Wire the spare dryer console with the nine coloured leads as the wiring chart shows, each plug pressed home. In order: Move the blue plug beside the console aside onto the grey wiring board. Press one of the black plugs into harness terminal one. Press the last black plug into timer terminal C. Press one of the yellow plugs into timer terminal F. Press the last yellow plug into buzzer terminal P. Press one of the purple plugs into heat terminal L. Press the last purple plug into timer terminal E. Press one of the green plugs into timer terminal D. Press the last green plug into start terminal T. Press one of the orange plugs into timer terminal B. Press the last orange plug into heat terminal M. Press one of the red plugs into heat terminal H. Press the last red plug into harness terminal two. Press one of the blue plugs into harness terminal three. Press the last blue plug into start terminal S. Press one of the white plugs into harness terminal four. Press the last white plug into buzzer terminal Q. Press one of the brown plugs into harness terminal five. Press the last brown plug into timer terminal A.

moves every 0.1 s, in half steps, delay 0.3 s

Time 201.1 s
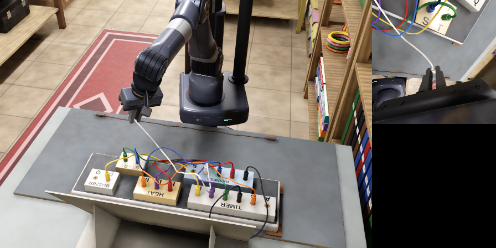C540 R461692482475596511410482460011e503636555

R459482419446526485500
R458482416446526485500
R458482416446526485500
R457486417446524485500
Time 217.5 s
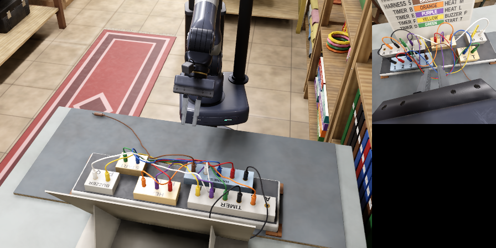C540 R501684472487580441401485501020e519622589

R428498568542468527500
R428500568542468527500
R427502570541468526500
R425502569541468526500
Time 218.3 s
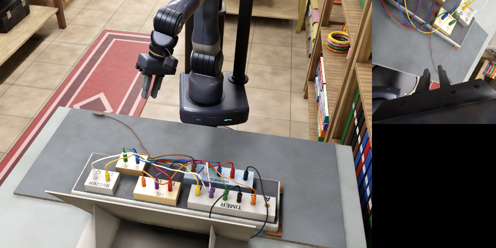C540 R470683502469594485427467440022e516622590

R424526560542468527500
R427550550541468526500
R436574535536470525500
R442590524535472524500
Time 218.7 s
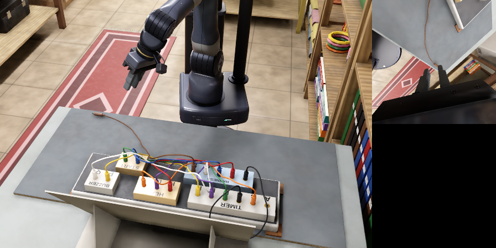C540 R454686516452588504451477416022e515622590

R451592515530476520500
R460582510524482515500
R471560505517486510500
R482536504510490507500
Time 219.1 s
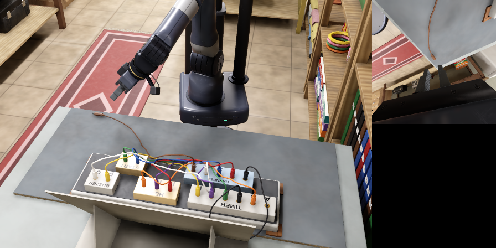C540 R441704522436576513472493404022e511624583

R493516502
hold
R502500501
hold
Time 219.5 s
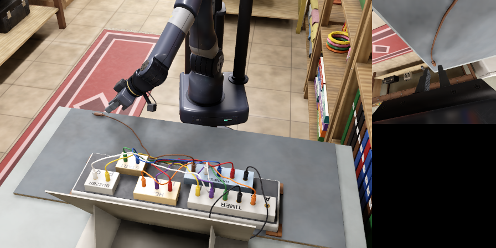C540 R437713523431571515479500402022e508626578

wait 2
R481508506
R462518511
R459526511
R464530511
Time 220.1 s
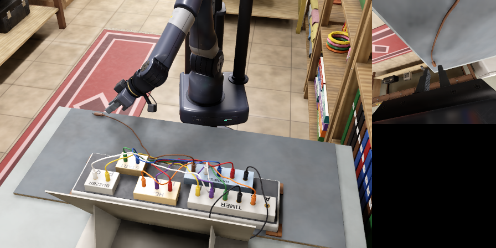C540 R436713523431571514479500402022e508626577

R475528506
R486522505
R495514504
hold
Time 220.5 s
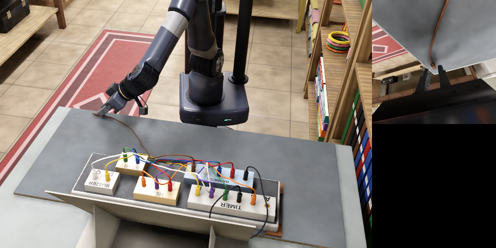C540 R428719525431571515479500402022e503628574

R499504502503500500478
hold
hold
hold
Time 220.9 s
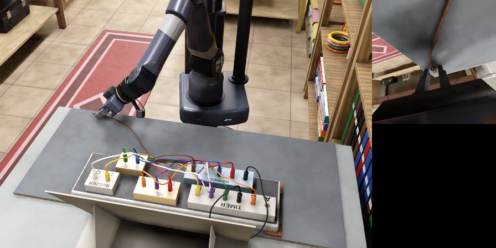C540 R427721525431571515479500402023e502628573

hold
hold
hold
hold
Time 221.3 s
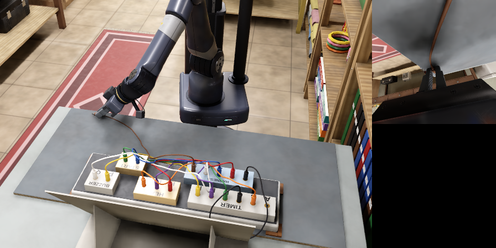C540 R427721525431571515479500402010e502628573

R510482500498502499500
R524460491497504498500
R550446467489510492500
R572446444480518487500
R586448430473522482500
R592452422470524480500
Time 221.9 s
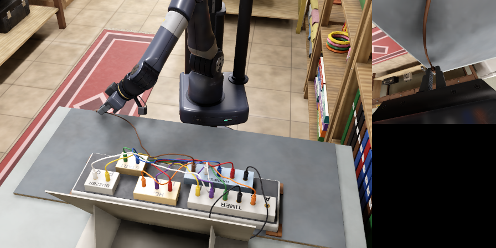C540 R432714522433573514475497403010e506626576

R594454418468526479500
R596454417468526479500
R594456418470526480500
R594456416468526479500
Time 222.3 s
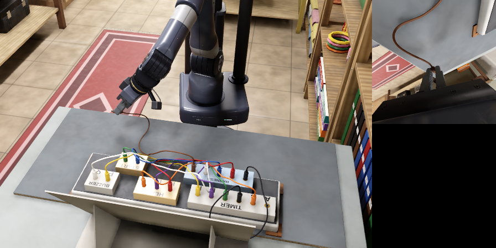C540 R452703505446584508457481412010e511626575

R594456416468526479500
R594458418468526479500
R596462417468526479500
R598468414467526480500
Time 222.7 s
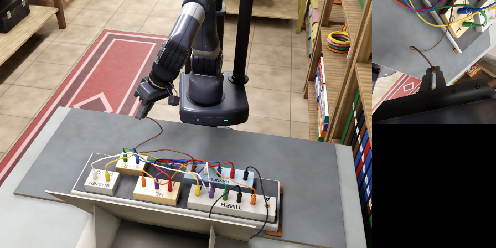C540 R473694487461592497437471428010e514627570

R602474414466528479500
R604480413464528478500
R602486414467526477500
R602488414467526477500
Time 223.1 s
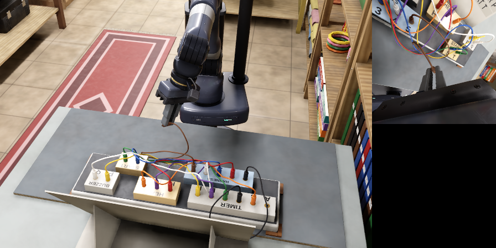C540 R495686469473594481420467450010e517630564

R602488414466526479500
R601488416466526479500
R604486413466528479500
R602486414466528479500
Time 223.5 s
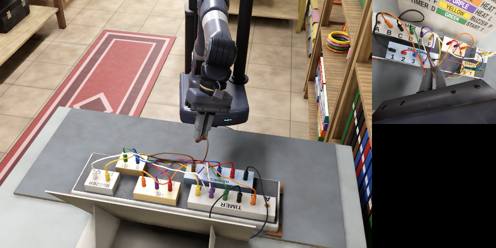C540 R517684450482591463407472475010e523634556

R602486414464526478500
R598488416466526479500
R584510428470524480500
R565536444475520483500
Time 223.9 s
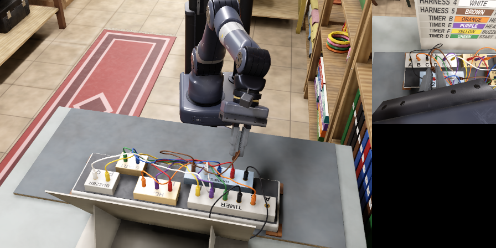C540 R540681431487582445401484501010e531641546

R535558471480512490500
R512574491489506494500
R499562502495504496500
R496546502497502498500
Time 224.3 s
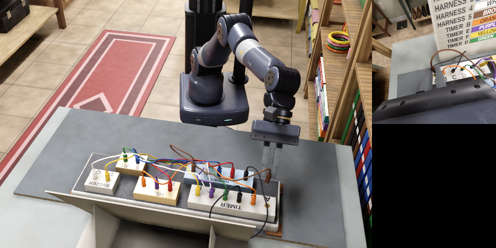C540 R554688419487573433402498517010e538648540

R498526503
hold
hold
hold
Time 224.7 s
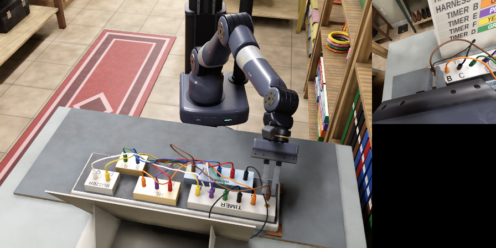C540 R554699419487571431402500519010e538648541

hold
R499498502
R499500502
R502510501
R504520501
R504522501
R502516501
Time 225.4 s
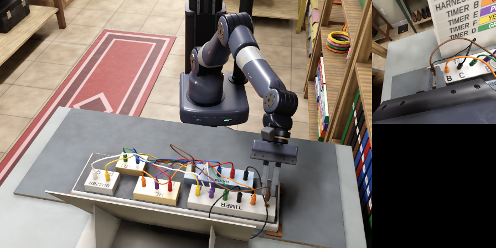C540 R554699419487571431402500519010e539648540

R499510502
hold
hold
R499514502
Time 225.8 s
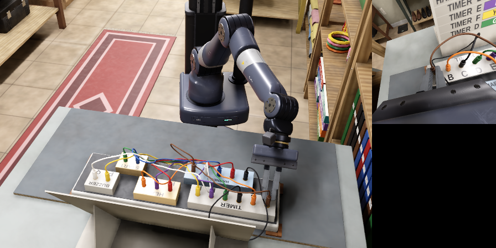C540 R555703419487571430402500519011e539649540

R499522502
R499526502
R499528502
R499524502
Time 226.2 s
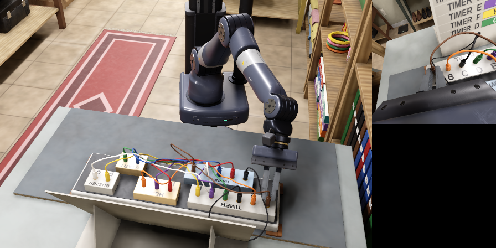C540 R555704419487570430402500519011e539649540

hold
R499514502
R499506502
R499500502
R499496502
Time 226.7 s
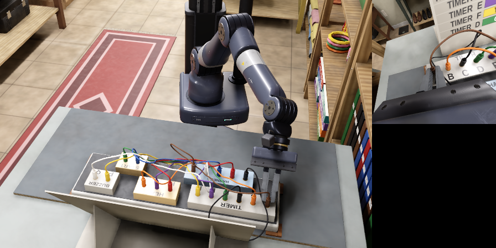C540 R555705419487569429402500519011e539649540

hold
hold
hold
R500494503
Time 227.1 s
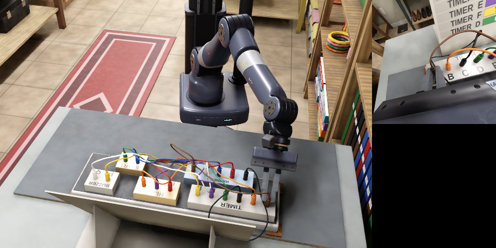C540 R555705419487571431402500519011e539649540

R499492504
hold
hold
R499492504500500500510
R499492504500500500508
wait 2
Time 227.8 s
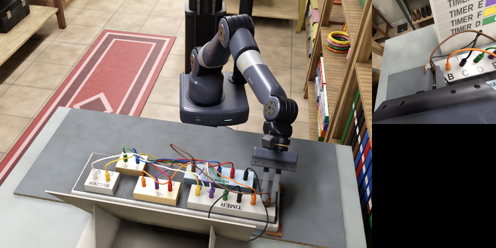C540 R555704419487571431402500519017e539649540

R498490509
R502474524
R507450540
R507430550
